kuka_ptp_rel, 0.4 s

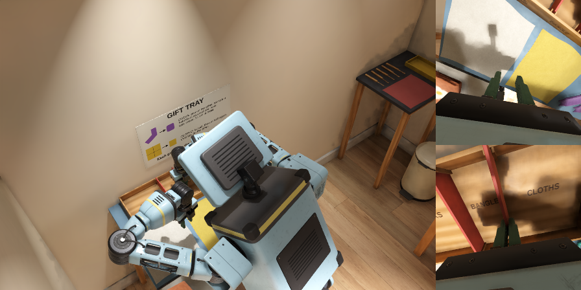R joints 120 15 -98 78 -89 82 -103, 566 -49 51, 0 0 -100, -24 -97 1, 4. L joints 136 39 -98 132 101 -83 92, 364 131 142, 0 0 -100, 2 -100 0, 32. Torso joints 357. Base. Camera -383 715 1623, 47 -50 -73, -75 -66 -3

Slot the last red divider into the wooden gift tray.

R: PTP_REL {A1 -0.89, A2 -0.12, A3 -0.42, A4 -0.28, A5 -0.67, A6 -0.80, A7 -0.05}
R: GRIP(0.0)
